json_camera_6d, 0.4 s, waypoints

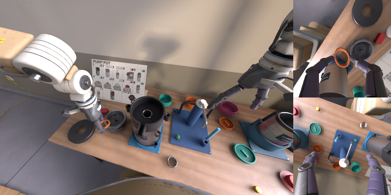R 295 29 335, 0 69 73, -100 0 1, 126, tips 0 -74 146, 0 74 147. L -196 117 434, -1 68 73, -41 -67 62, 39, tips 0 28 146, 0 -28 147. Base. Camera 594, 0 -68 -73
{"right": {"position": [0.295, 0.029, 0.335], "rotation": [-0.007, 0.728, -0.685, -1.000, -0.004, 0.007], "gripper": 0.126, "thumb": [0.000, -0.074, 0.146], "index": [0.000, 0.074, 0.147]}, "left": {"position": [-0.196, 0.117, 0.434], "rotation": [-0.911, 0.298, -0.286, -0.413, -0.667, 0.620], "gripper": 0.039, "thumb": [0.000, 0.028, 0.146], "index": [0.000, -0.028, 0.147]}, "base": [0.000, 0.000, 0.000]}

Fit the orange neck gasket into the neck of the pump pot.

{"right": {"position": [0.295, 0.029, 0.335], "rotation": [-0.007, 0.729, -0.684, -1.000, -0.005, 0.006], "gripper": 0.126, "thumb": [0.000, -0.074, 0.146], "index": [0.000, 0.074, 0.147]}, "left": {"position": [-0.097, 0.027, 0.372], "rotation": [-0.980, 0.140, -0.140, -0.197, -0.714, 0.672], "gripper": 0.037, "thumb": [0.000, 0.027, 0.146], "index": [0.000, -0.026, 0.146]}, "base": [0.000, 0.000, 0.000]}
